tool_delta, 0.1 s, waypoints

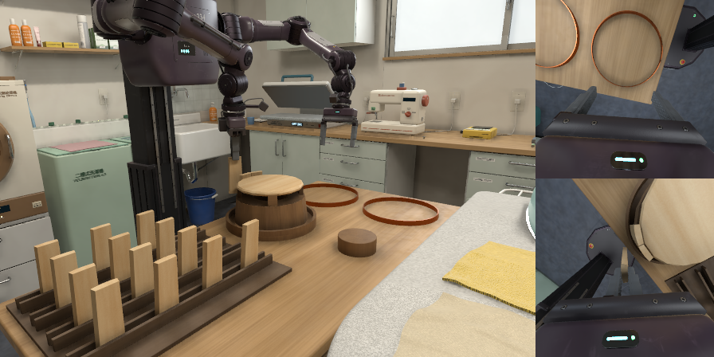R -104 220 1099, -3 99 10, 24 10 -96, 11. L 240 230 1316, -11 98 -18, -84 0 55, 100. Base. Camera 401, -1 26 97, 100 3 0

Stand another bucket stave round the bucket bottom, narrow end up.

R530487501500502507489 L501500500501500500500 B500500500
